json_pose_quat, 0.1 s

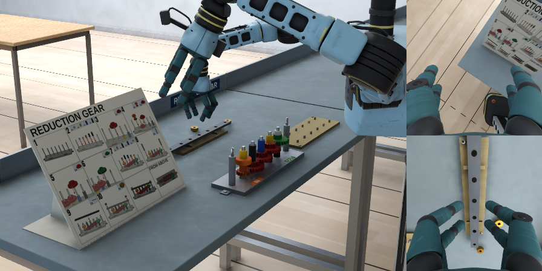R 571 -304 96, 0 0 -100, 91 -42 0, 34, tips 19 -25 131, 19 25 131, -19 25 131, -19 -24 131. L 487 465 402, 47 6 -88, 13 -99 0, 112, tips 19 66 131, 19 -66 131, -19 -66 131, -19 66 131. Base. Camera 238 1658 733, 15 -93 -34, -99 -16 0
{"right": {"position": [0.571, -0.304, 0.096], "rotation": [0.001, -0.844, -0.536, 0.001], "gripper": 0.034, "thumb": [0.019, -0.025, 0.131], "index": [0.019, 0.025, 0.131], "middle": [-0.019, 0.025, 0.131], "ring": [-0.019, -0.024, 0.131]}, "left": {"position": [0.487, 0.465, 0.402], "rotation": [0.016, -0.968, -0.066, -0.242], "gripper": 0.112, "thumb": [0.019, 0.066, 0.131], "index": [0.019, -0.066, 0.131], "middle": [-0.019, -0.066, 0.131], "ring": [-0.019, 0.066, 0.131]}, "base": [0.000, 0.000, 0.000]}

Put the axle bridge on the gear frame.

{"right": {"position": [0.571, -0.303, 0.062], "rotation": [0.000, -0.845, -0.535, -0.001], "index": [0.019, 0.026, 0.131]}}
